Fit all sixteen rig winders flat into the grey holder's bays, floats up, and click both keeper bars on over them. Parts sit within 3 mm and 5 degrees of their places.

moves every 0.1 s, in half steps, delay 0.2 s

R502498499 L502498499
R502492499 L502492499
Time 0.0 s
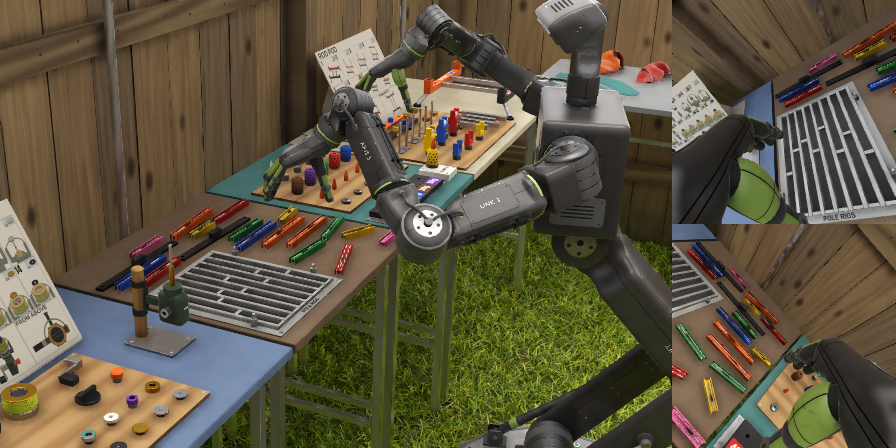C522 R530660813500600500401500517096t515488623i521606624m504606625r487607622l472604602e593642868 L485680720501600500598500482096t515512623i521394624m504394625r487393622l472396602e543676663

R502478499e499482498 L502478499e498482501
R504462498e499468498 L503462501e499466503
R504452498e497458499 L502452499e499456503
R502454499e498458501 L502454499e501456502
R502464499e501460502 L502464499e504462498
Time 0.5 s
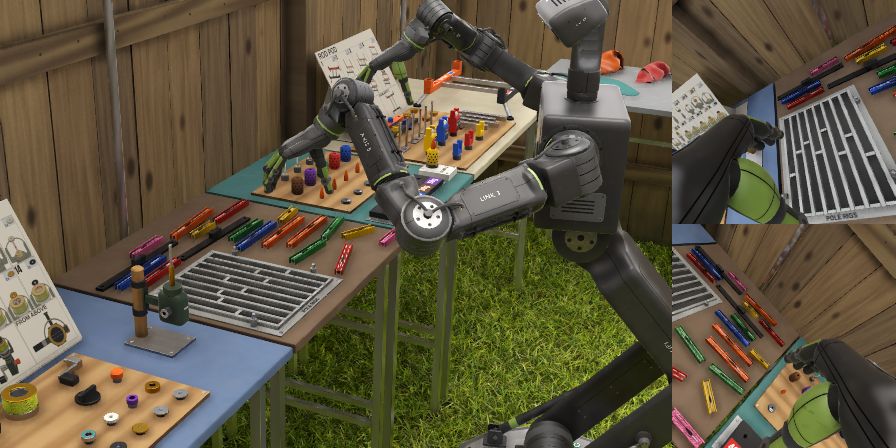C522 R530654813500600500401500517096t515488623i521606624m504606625r487607622l472604602e593638868 L485674720501600500598499482096t515512623i521394624m504394625r487393622l472396602e542672663

R502480499e501476502 L502480499e502478499
hold
hold
hold
hold
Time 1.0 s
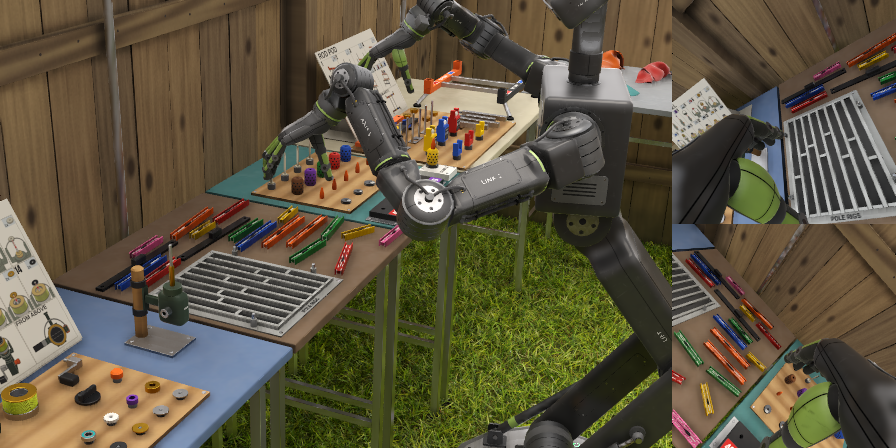C522 R530649813500600500401500517096t515488623i521606624m504606625r487607622l472604602e593630868 L485668720501600500598499482096t515512623i521394624m504394625r487393622l472396602e543664663

hold
hold
Ri501500500r500487501l500497502
Ri502500500m501500500r500460494l502476507
Ri502500500m502500500r502440468l506444494
Rm502500500r503450451l507440465
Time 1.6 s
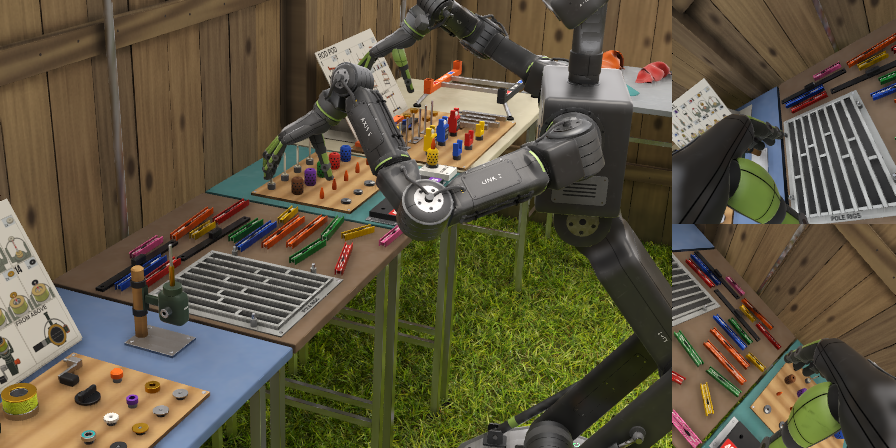C522 R530648813500600500401500517096t515488623i522605624m504606625r487598622l472602604e593630868 L485668720501600500598499482096t515512623i521394624m504394625r487393622l472396602e543664663

Rr503477455l504464454
Rl501492468
Rl500501486
Rr500500497l501501494
B501501505
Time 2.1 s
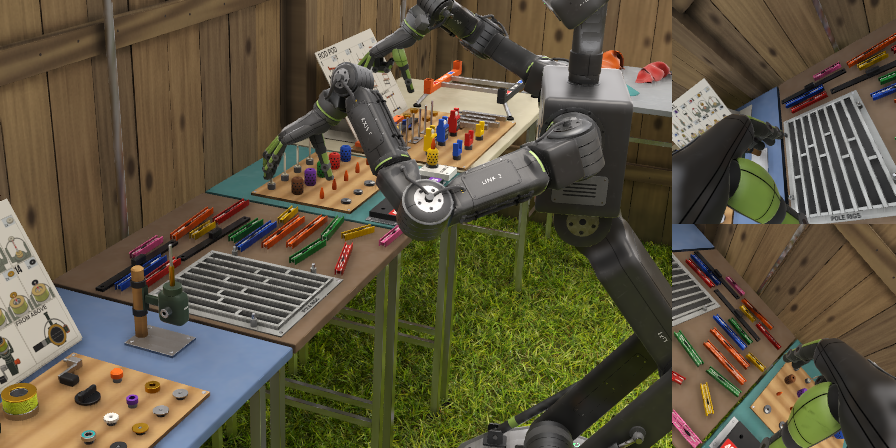C522 R530648813500600500401500517096t515488623i523606624m506606625r490540568l478539564e593630868 L485668720501600500598499482096t515512623i521394624m504394625r487393622l472396602e543664663

B503502517
B505503533
B508504548
B510506559
B511507566
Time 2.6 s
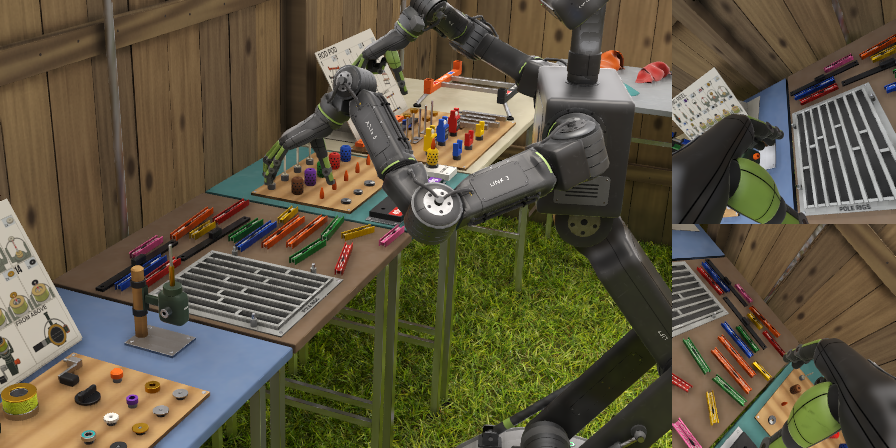C522 R525648805500600500400500510096t515488623i523606624m506606625r490540566l479539559e586630866 L486668709501600500599499489096t515512623i521394624m504394625r487393622l472396602e545664658

R503498497 L503498497 B511508570
B512508570
B511507566
B509506559
B507505548
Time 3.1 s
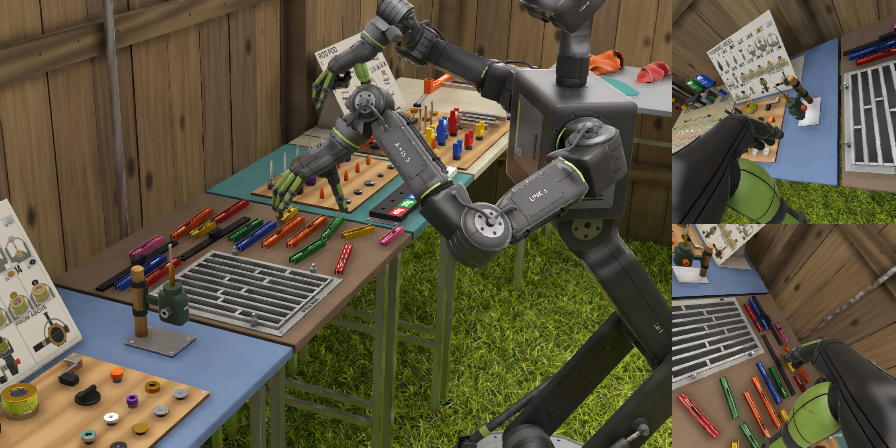C522 R506648772500600500401500485096t515488623i523606624m506606625r490540566l479539559e552630847 L493668670501600500599499514096t515512623i521394624m504394625r487393622l472396602e563664636

B506503535
B504502520
hold
hold
hold
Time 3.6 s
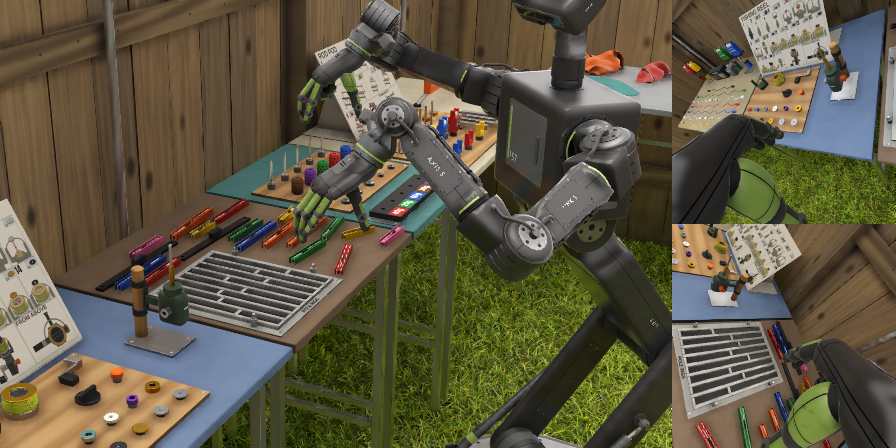C522 R500648753500600500404500471096t515488623i523606624m506606625r490540566l479539559e532630831 L501668649500600501596499528096t515512623i521394624m504394625r487393622l472396602e578664625

hold
hold
hold
hold
R505498497497500499500
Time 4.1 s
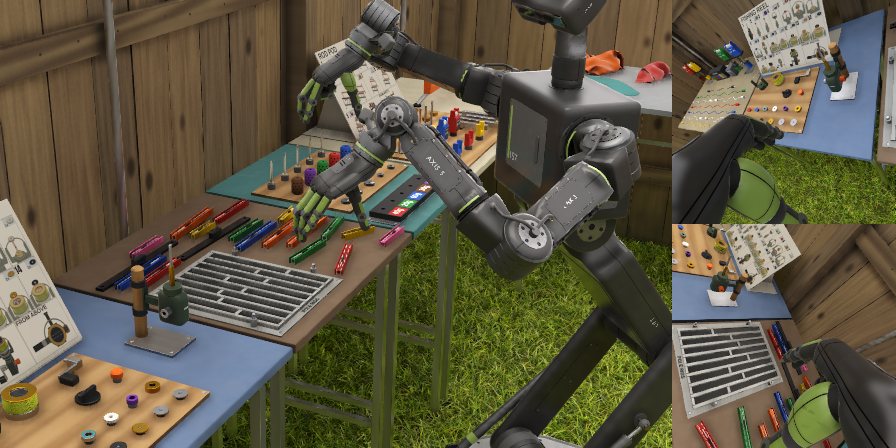C522 R500648754500600500404500471096t515488623i523606624m506606625r490540566l479539559e532630831 L501668650501600500596499527096t515512623i521394624m504394625r487393622l472396602e578664625

R507500492494502496500
R509504487489504494500
R510506480482504491500
R513508476479506488500e503504507
R519508469473508484500e504506509
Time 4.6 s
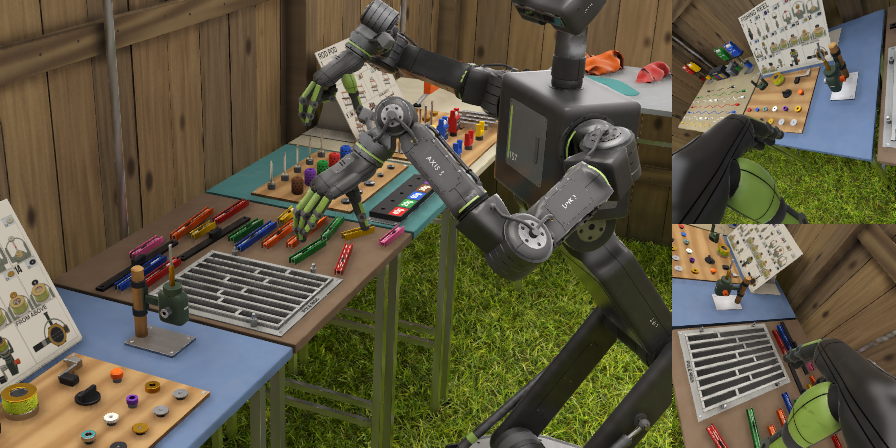C522 R502649751503600494404502473096t515488623i523606624m506606625r490540566l479539559e532631831 L501668650501600500596499527096t515512623i521394624m504394625r487393622l472396602e578664625

R523506465468510479500e503508507
R526506461464512475500e503512505
R529504458459514468500e505514511
R532500454456516463500e505514511
R534494454456520457500e502520510
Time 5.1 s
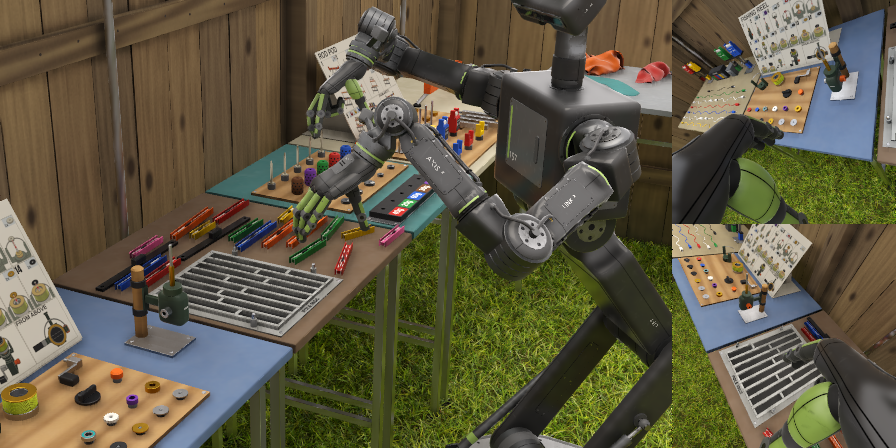C522 R508651740520591464403514480096t515488623i523606624m506606625r490540566l479539559e533633833 L501668650501600500596499527096t515512623i521394624m504394625r487393622l472396602e578664625

R536488455453524451500e505518511
R534480455450526444500e507516510
R533472458448528436500e509518514
R527464463449530429500e508520512
R521458468449532422500e509522514
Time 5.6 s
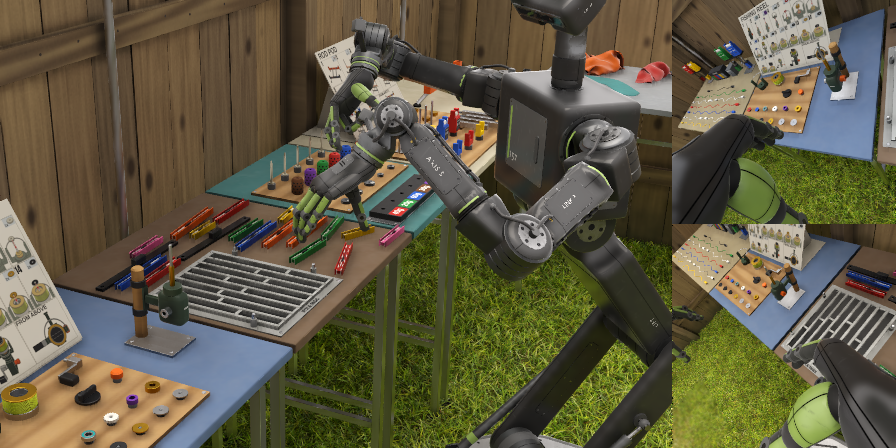C522 R517647726542551425414549486096t515488623i523606624m506606625r490540566l479539559e534637836 L501668650501600500596499527096t515512623i521394624m504394625r487393622l472396602e578664625

R512454474450532415500e509522515
R504446480447530405500e510518513
R496440486446528397500e510518511
R486432493445528391500
R478426501443524387500
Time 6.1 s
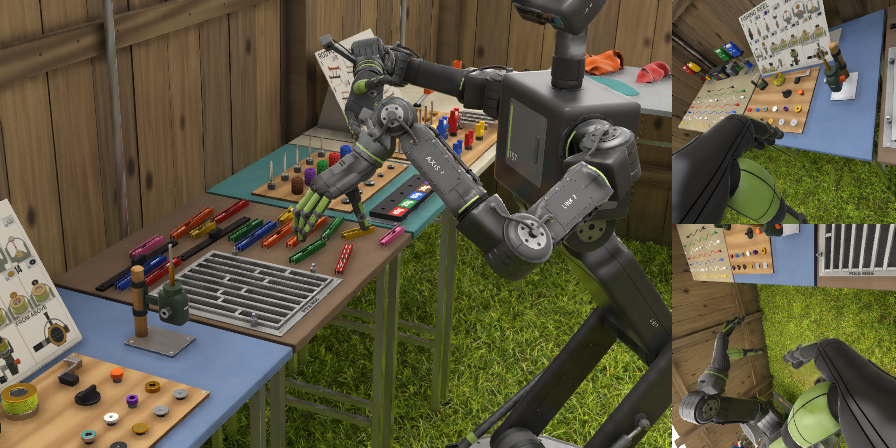C522 R520632718526477406468589469096t515488623i523606624m506606625r490540566l479539559e537642840 L501668650501600500596499527096t515512623i521394624m504394625r487393622l472396602e578664625

R470428507441518386500
R459438512441516386500
R449452517441514386500
R440468523442514386500
R437492529444514385500
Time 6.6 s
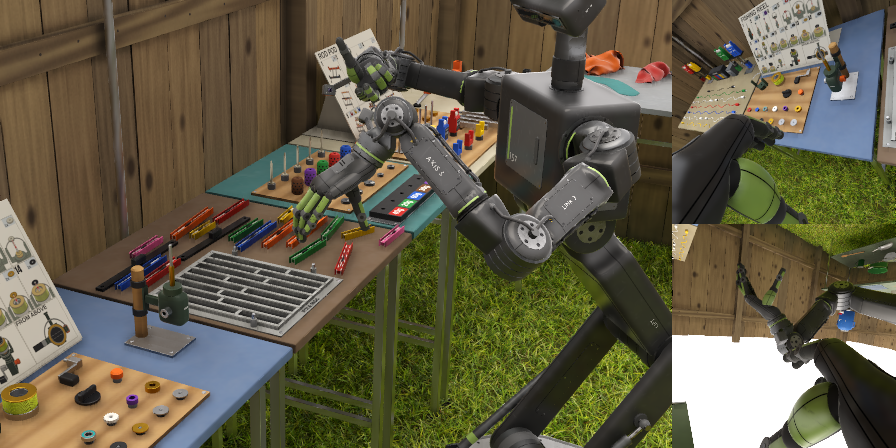C522 R508613721456439434542551425096t515488623i523606624m506606625r490540566l479539559e538646842 L501668650501600500596499527096t515512623i521394624m504394625r487393622l472396602e577664625

R434512533443514387500
R435536537443516387500
R443554538447520390500e497510497
R451570538449524396500e497502499
R462582537452528401500e497502497
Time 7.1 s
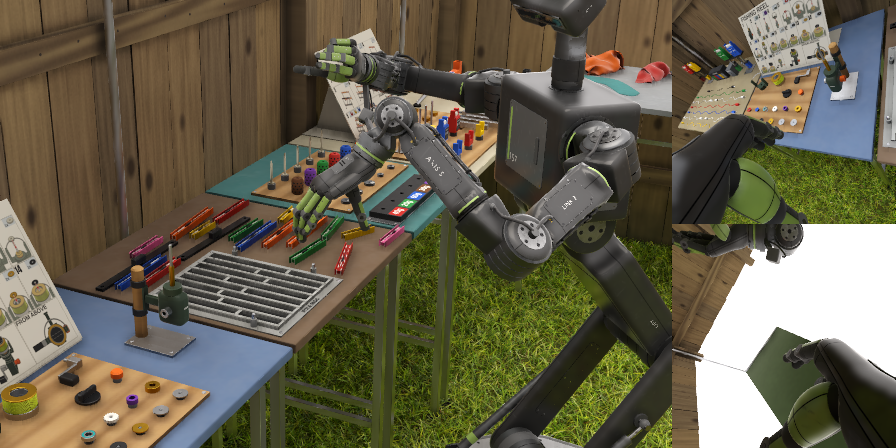C522 R488618731406492466534457417096t515488623i523606624m506606625r490540566l479539559e538648841 L501668650501600500596499527096t515512623i521394624m504394625r487393622l472396602e577664625

R477590537456532406500e495502494
R492594539461534412500e496504491
R504596538467536420500e496506495
R516592539474538426500e494502492
R527584538480540432500e493502494
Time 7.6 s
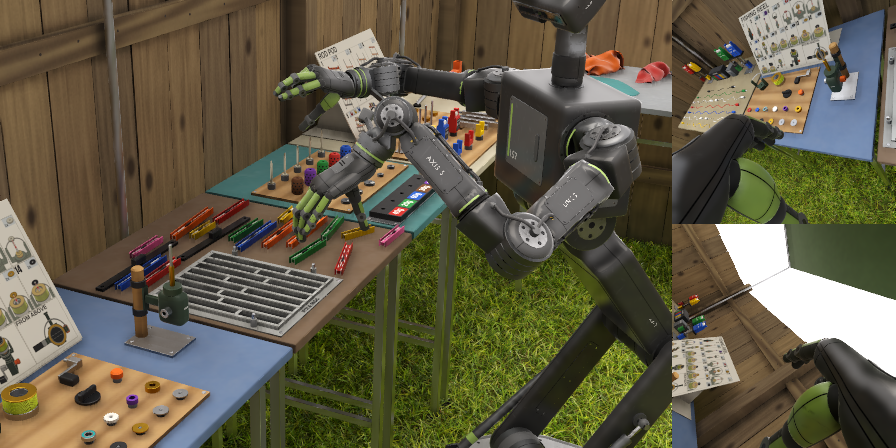C522 R481645742424561480457428445096t515488623i523606624m506606625r490540566l479539559e537649840 L501668650500600500596499527096t515512623i521394624m504394625r487393622l472396602e578664625

R535574537485540439500e491502491
R541570536490538445500e492498488
R543560535495536452500
R545552536498534459500
R545544534503530463500
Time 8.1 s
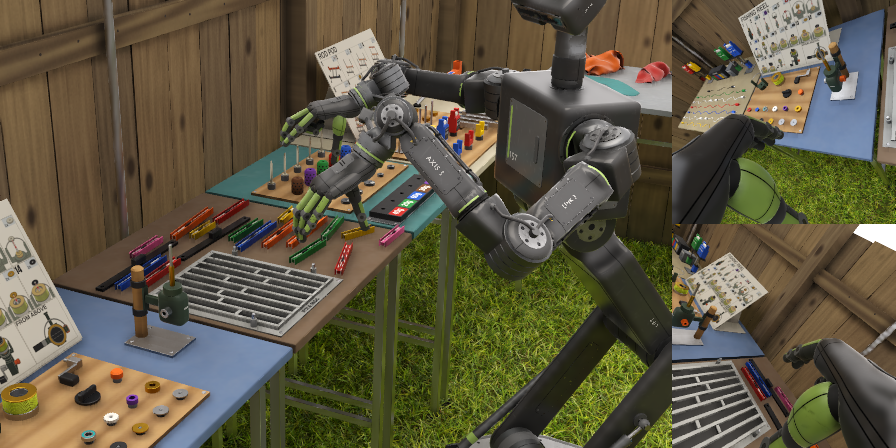C522 R491669752464592488409462481096t515488623i523606624m506606625r490540566l479539559e536650839 L501668650501600500596499527096t515512623i521394624m504394625r487393622l472396602e578664625

R541536532505526469500
R538528531505524473500
R534522526505522478500
R530516521505518482500
R525512517505514487500
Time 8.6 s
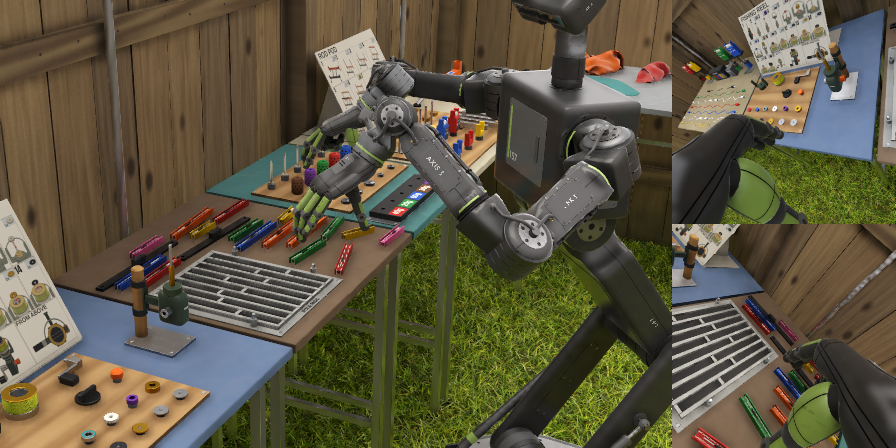C522 R503680762491599495401491506096t515488623i523606624m506606625r490540566l479539559e535650838 L501668650501600500596499527096t515512623i521394624m504394625r487393622l472396602e578664625

R519508513505510491500
R513504509504506494500
hold
hold
hold
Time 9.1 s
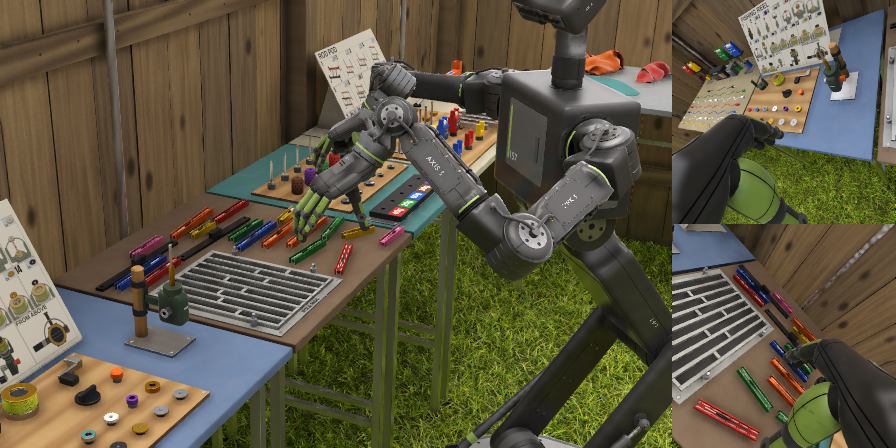C522 R508683766500600500401500517096t515488623i523606624m506606625r490540566l479539559e535651837 L501668650501600500596499527096t515512623i521394624m504394625r487393622l472396602e578664625

hold
hold
R504496500
R504494500
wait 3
R502508499t500511501i500485501m500488500 L518500476500496500500
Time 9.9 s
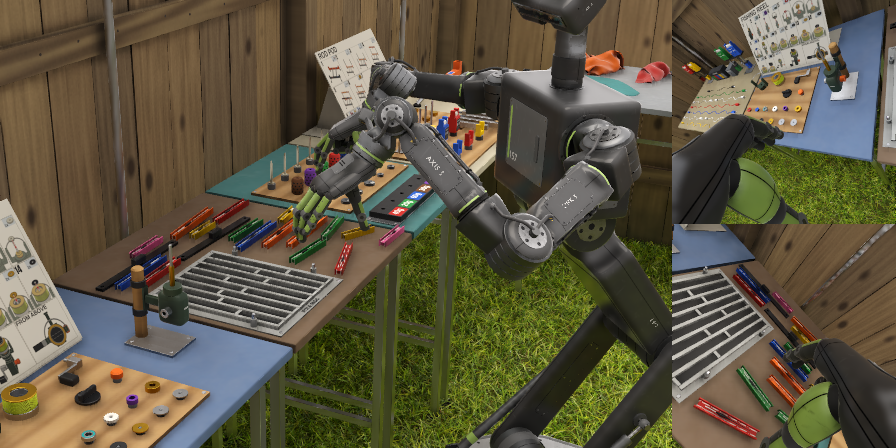C522 R508682766500600500401500516096t515488623i523606624m506606625r490540566l479539559e535651837 L501668650501600500596499527096t515512623i521394624m504394625r487393622l472396602e578664625

R503518501 L533500452500490500500
R503532501t500514501i500488500m500488500 L544500438500488500500
R503548501t500512500i501489500m500488500e508516507 L548502433500488500500
R503568501t500512500i501488500m500488500e509522505 L554504431500486500500
R503580503t500511500i500488500m500488500 L558502431500484500500
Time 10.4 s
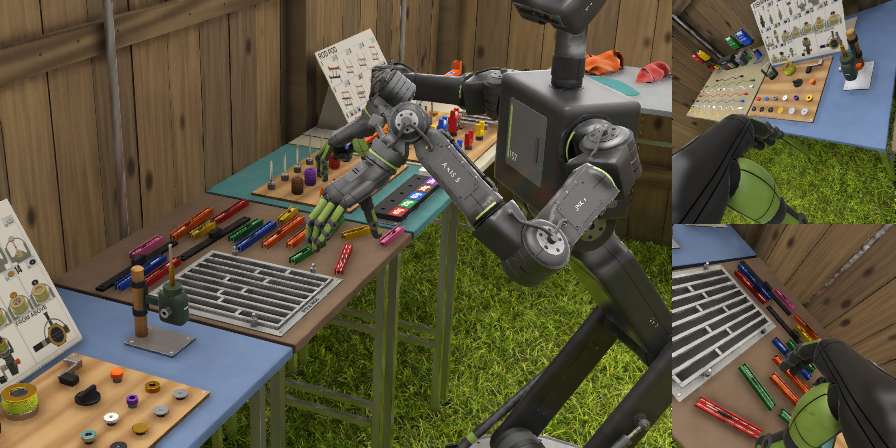C522 R508688766500600500401500516075t515502625i523590625m506593625r490540566l479539559e535652838 L508668640501600500594499534096t515512623i521394624m504394625r487393622l472396602e584665620

R502586504t500511500i500488500m500488500 L565502430500484500500
R502584504503502501500t500510500i500489500m500488500 L572502431500484500500
R503584503t500510500i500495500m500490500 L575502434500482500500
R503582503500500500500t500508500i500497500 L578502435500482500500
R502572504t500503500e508524498 L581504438500482500500
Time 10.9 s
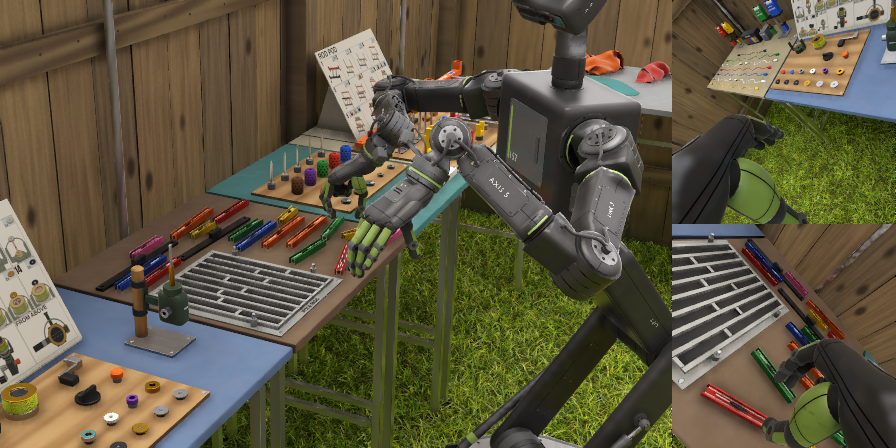C522 R508710766500600501401500517038t515519625i524570626m506573626r490540566l479539559e538661839 L524670620500600500588500547096t515512623i521394624m504394625r487393622l472396602e602666611

R502558504t500502499i500497499m500498499e504516498 L586504443499482498500
R501540502t501511497i499493498m500494498r500501498l500500499 L588504448499482498500
R503522501t500501500i499500500m501500500r500501500l500500501 L585502456500482500500e621426495
R501508502i500502501m500502501l500500501 L573500466500484500500
R501502502m500503501r500500501 L556498478500488500500e603362518
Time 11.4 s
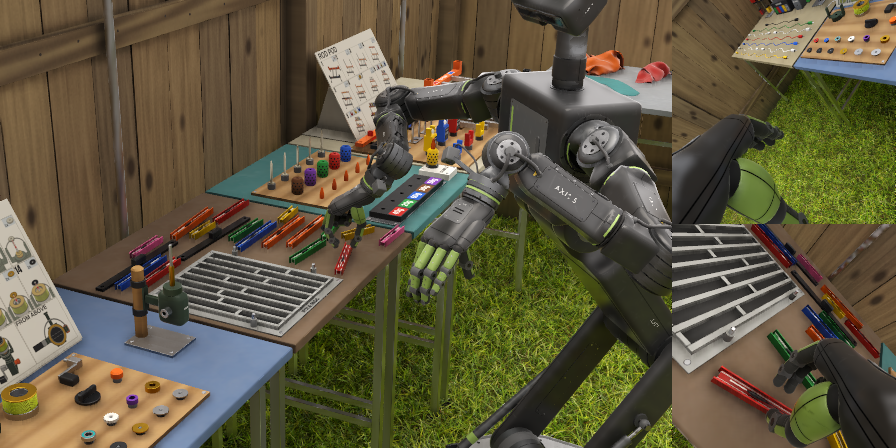C522 R509726766501600500401500517021t516529623i523565624m506566624r490540565l479539559e540667839 L547672604500600500579500562096t515512623i521394624m504394625r487393622l472396602e629660605

R501500502 L550500484500490500500e581370531
L559500479500488500500
L571502478500484500500
L579502476500482500500
L579502481500484500500
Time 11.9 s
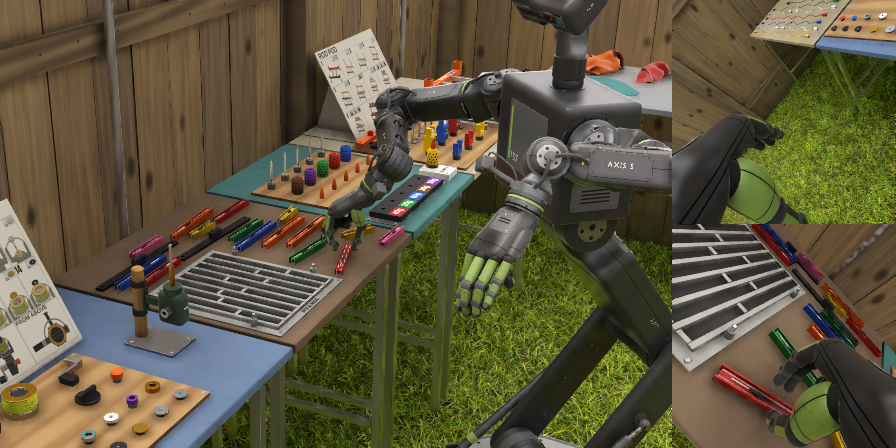C522 R509727766501600500401501517028t515525624i524568626m506568625r490540566l479539560e540668838 L563672597500600500571500571096t515512623i521394624m504394625r487393622l472396602e656628611

L576502487500486500500
L569502492500486500500
L561502494500486500500
L556500496500488500500
L539500499499492498500
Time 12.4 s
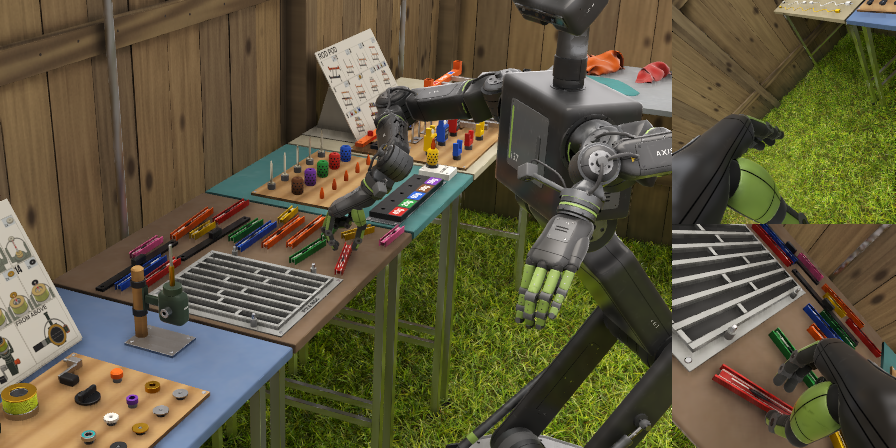C522 R509727766500600500401500517028t515525624i524568626m506568625r490540566l479539560e540668838 L583674592500600500559500580096t515512623i521394624m504394625r487393622l472396602e672615624

L518500501
hold
L498498501500500500500
hold
hold
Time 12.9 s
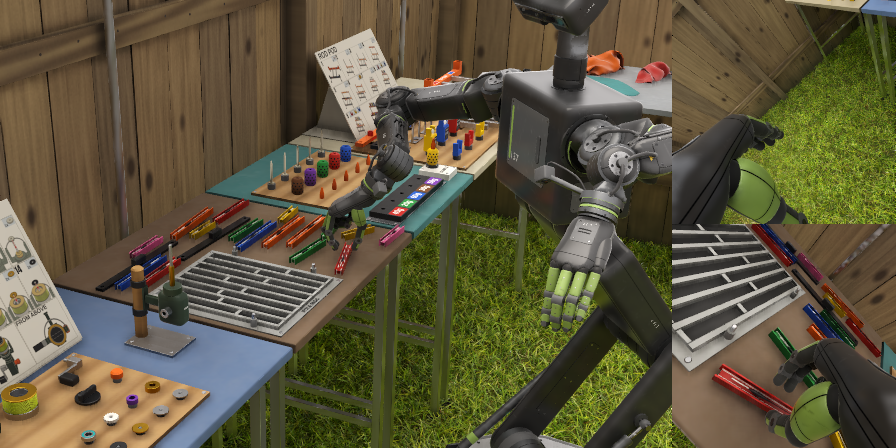C522 R509727766500600500401500517028t515525624i524568626m506568625r490540566l479539560e540668838 L589674592500600500555500583096t515512623i521394624m504394625r487393622l472396602e677612630

hold
R499500503 L501496502
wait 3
R498514501
R497526499
R500526500
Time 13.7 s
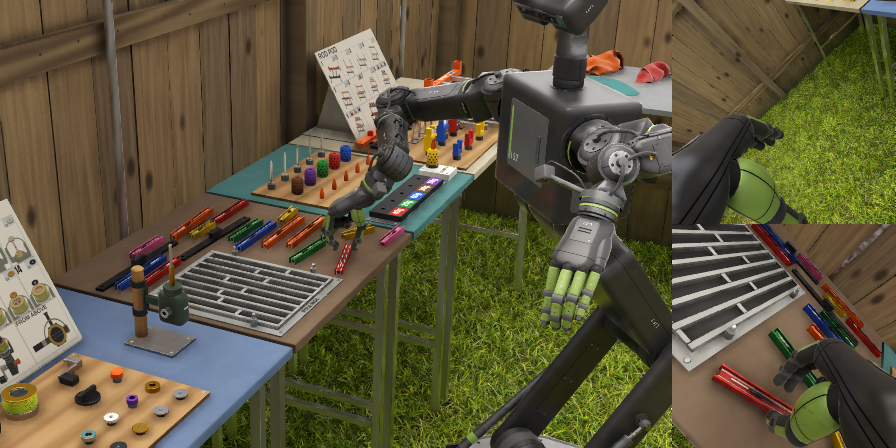C522 R509727767500600500401500517028t515525624i524568626m506568625r490540566l479539560e540668839 L589674592500600500555500583096t515512623i521394624m504394625r487393622l472396602e677612630

R500518500
R498510501
hold
hold
hold
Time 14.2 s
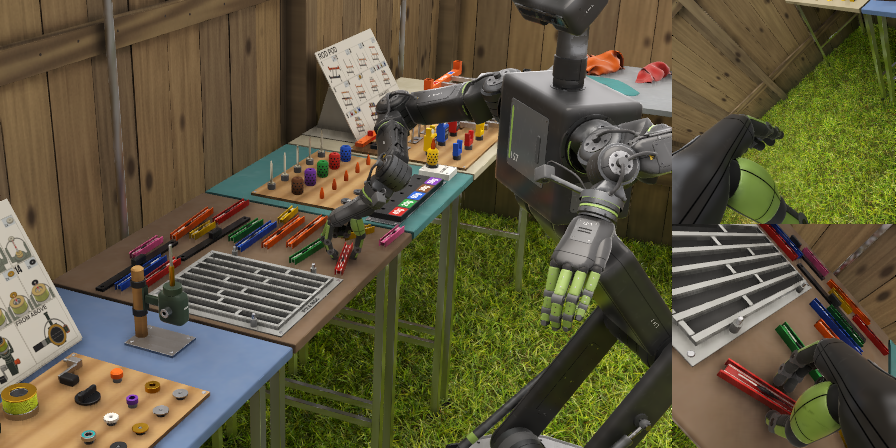C522 R508733766500600500401500517028t515525624i524568626m506568625r490540566l479539560e540670838 L589674592500600500555500583096t515512623i521394624m504394625r487393622l472396602e677612630

Rt500505500i500495500m500495500
hold
Rt500505500i500494500m500495500
Rt500504500i500494500m500495500
Rt500504500i500494500m500495500
R501500502t500499500i500499500m500495500
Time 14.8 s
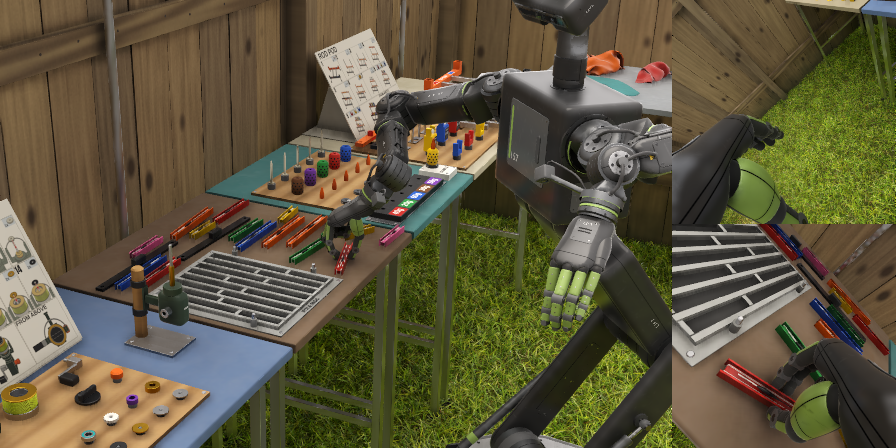C522 R508733766500600500401500517018t515530624i524562626m506563625r490540566l479539560e540670838 L589674592500600500555500583096t515512623i521394624m504394625r487393622l472396602e677612630

Rt500504499i500498499m500499499r500500499l500500499
R501500502t501509497i499496498m500498498r500500498l500500498
Rt501514496i499494498m500497498r500500497l501500497
Rm500495498r500500497
R500486500t501511497r500500497l501500497
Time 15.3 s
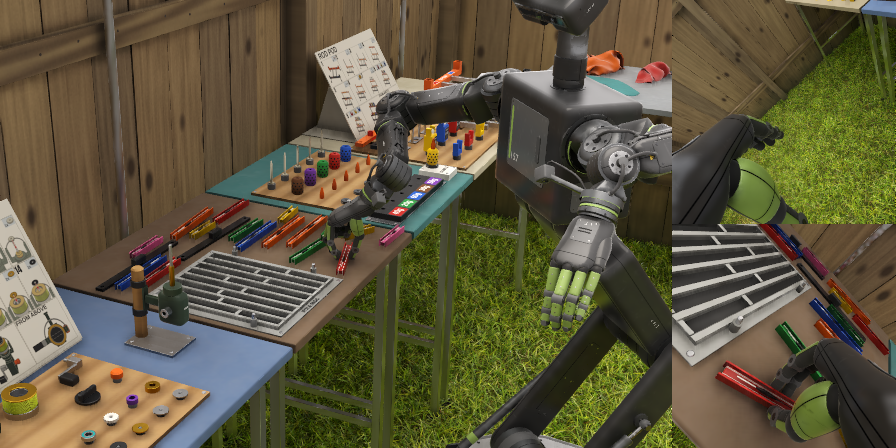C522 R509733766500600500401500517014t515531624i524560626m506561625r490540565l479539559e540670838 L589674592500600500555500583096t515512623i521394624m504394625r487393622l472396602e677612630

R500462500i499493498r500500497
R497448497500492500500r500500497l500500498
R490454489503476501500r500500497l500500498
R481466474503466501500
R469476457500462500500m499495498r499501497l500501498
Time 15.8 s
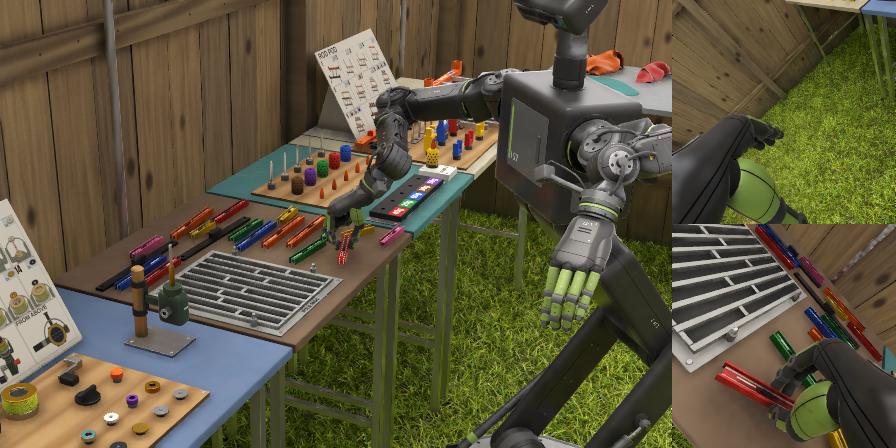C522 R508725766500600501401500512014t515532624i524560626m507561625r491540560l479539555e540668839 L589674592500600500555500583096t515512623i521394624m504394625r487393622l472396602e677612630

R457488441500462500500e474488472
R446494426500462500500
R440498418500462500500t502511497r500501499l500501499 L498498501
R436498415501462502500
R436498415501462502500
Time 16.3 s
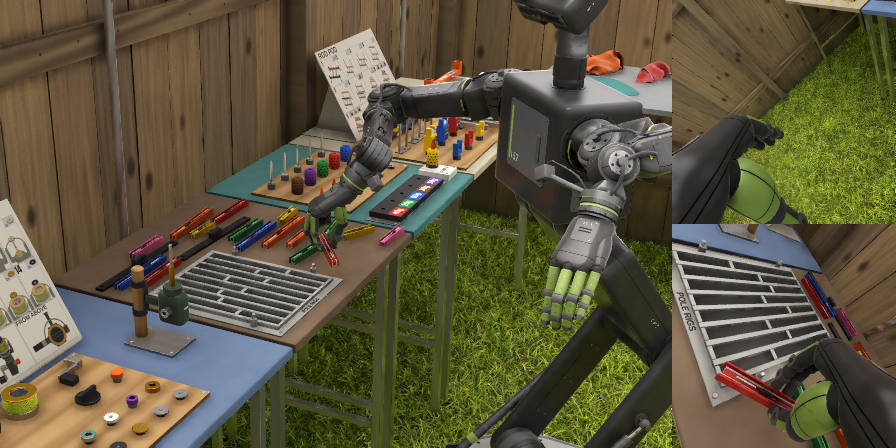C522 R497721750500600502403501477014t515532624i524560626m506561625r490541557l479540552e535664833 L589674592500600500555500583096t515512623i521394624m504394625r487393622l472396602e677612630

R438498414501462502500r500501499l500501499
R438498414499462503500e468494427
R439498416499462503500e471490423
R439498416501462502500
R438498414501462502500
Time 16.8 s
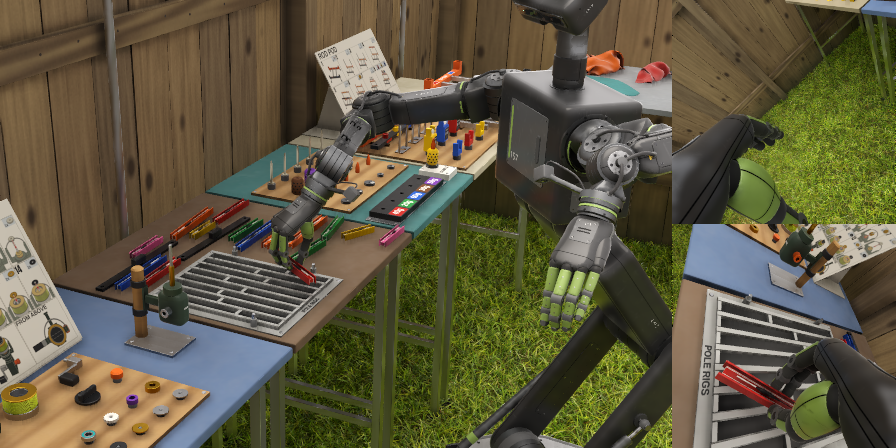C522 R480721727499600503417501444014t515531624i524560626m506561625r490542556l478542551e525664815 L589674592500600500555500583096t515512623i521394624m504394625r487393622l472396602e677612630

R442498423499462503500
R450498435499462503500
R466504454499464503500
R478510471499464503500
R487520486501470502500
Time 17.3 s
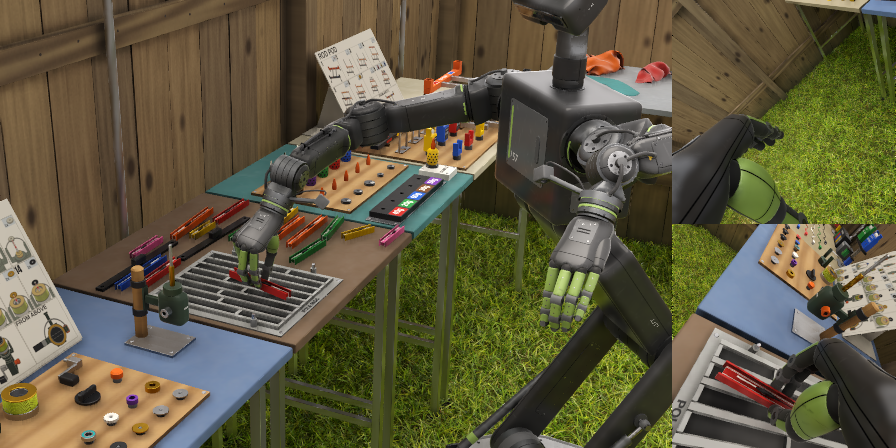C522 R464721706497600504442501418014t515531624i524560626m506561625r490542556l478542551e520663791 L589674591500600500555500583096t515512623i521394624m504394625r487393622l472396602e677612630

R496526495
R501522502
R502512504
hold
hold
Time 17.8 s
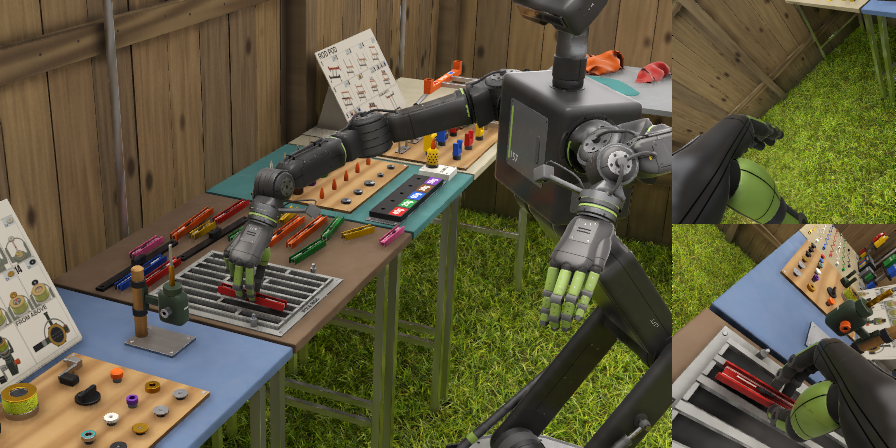C522 R462727703496600503457501410014t515531624i524560626m506561625r490542556l478542551e521667781 L589674592500600500555500583096t515512623i521394624m504394625r487393622l472396602e677612631

hold
hold
hold
R502496504
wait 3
R506502499499502498500
R507510497
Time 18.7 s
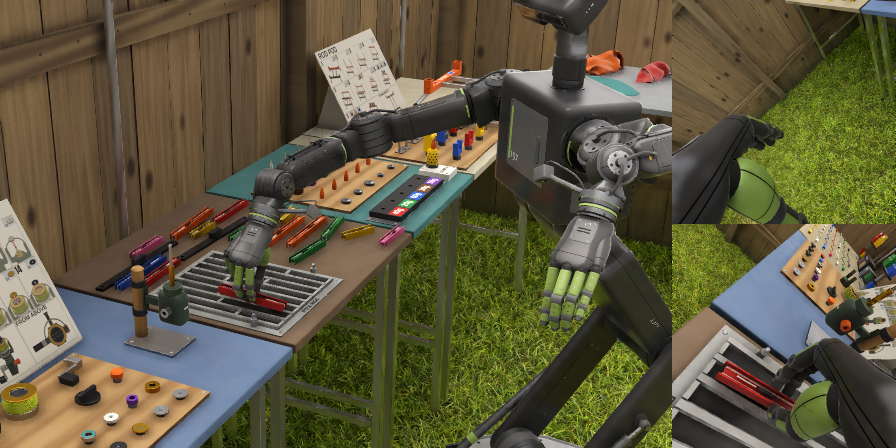C522 R462727703495600503456501410014t515531624i524560626m506561625r490542556l478542551e521667781 L589674592500600500555500583096t515512623i521394624m504394625r487393622l472396602e677612630

R507514497497502499500
R504512500
R505510502
R507506501
R506502499
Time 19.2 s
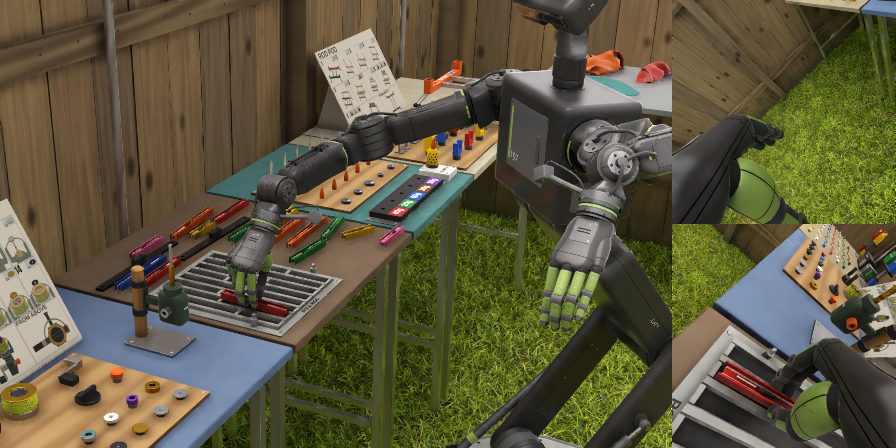C522 R463730702496600502455500411014t515531624i524560626m506561625r490542556l478542551e522669781 L589674591500600500555500583096t515512623i521394624m504394625r487393622l472396602e677612630

hold
hold
hold
Rt501506499i499497499m500498499
Rt501500500i500499500m500499500
Rt500498500i500502500m500502500
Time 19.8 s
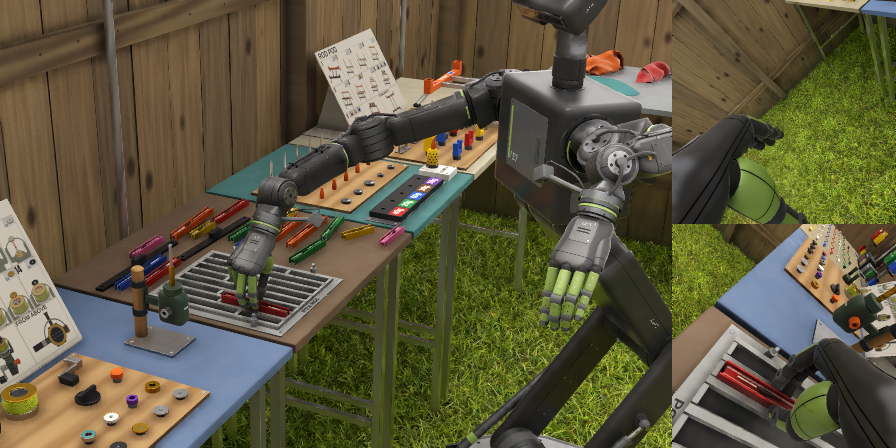C522 R463731702496600502455500411014t515531624i524560626m506561625r490542556l478542551e522669781 L589674592500600500555500583096t515512623i521394624m504394625r487393622l472396602e677612630

Rt500498500i500503500m500503500
hold
Ri500502500
R500486504t501500500i500502500r500498503l500500503
R500464504r500498506l501498505
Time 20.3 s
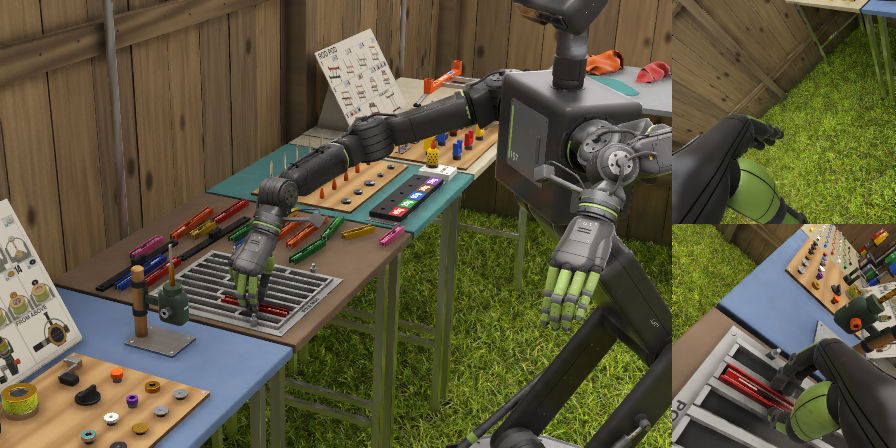C522 R464731702497600502455500411019t514529624i524563626m506564625r490542556l478542551e522669781 L589674591500600500555500583096t515512623i521394624m504394625r487393622l472396602e677612631

R502452508500508500500r500499505l501497506
R507460515500520500500r500500503l500499503e489470529
R513474532499528498500r500500502l500500502
R519488551499530498500r500500502l500500502
R525496572499530498500r500500502l501499503
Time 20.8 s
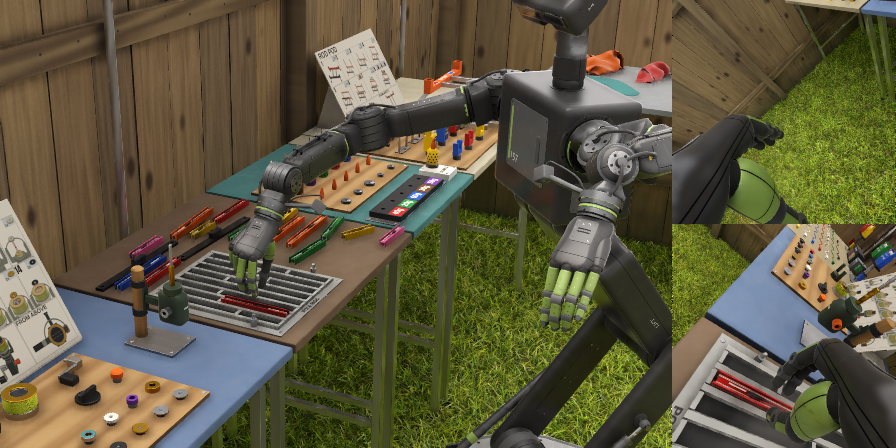C522 R465723704497600503447500415020t515529624i524564626m506564625r490540562l478540557e520665785 L589674592500600500555500583096t515512623i521394624m504394625r487393622l472396602e677612630

R531498589499532498500r500500502l500500501
R536500600499532498500r500500502l500500501
R536500602499530498500
R536498600499530498500e528494588
R536498600499532498500e532490584
